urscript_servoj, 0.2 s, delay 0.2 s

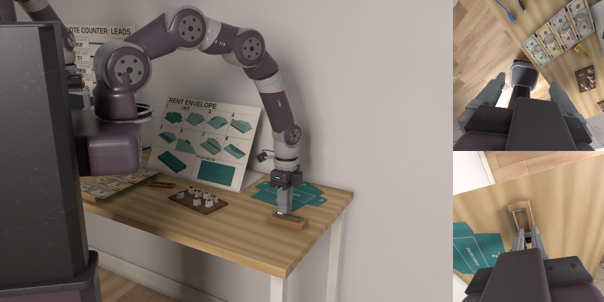R joints 71 61 34 61 0 23 63, 203 -604 54, 0 -1 -100, -72 69 -1, 16. L joints -23 44 3 89 0 44 23, 488 9 290, 0 0 -100, 0 -100 0, 94. Torso joints 824. Base. Camera -897 -263 614, 94 -15 -32, -16 -99 -1
servoj([1.2393, 1.0724, 0.5978, 1.0586, -0.0015, 0.4018, 1.0962]) # right
rq_move(212) # right
servoj([-0.3944, 0.7612, 0.0583, 1.5558, 0.0005, 0.7671, 0.3939]) # left
rq_move(0) # left
set_torso([0.824])
set_base([0.000, 0.000, 0.0000])

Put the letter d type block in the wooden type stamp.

servoj([1.2020, 1.0963, 0.5886, 1.0391, -0.0021, 0.4085, 1.0990]) # right
rq_move(255) # right
servoj([-0.3948, 0.7602, 0.0585, 1.5569, 0.0003, 0.7664, 0.3945]) # left
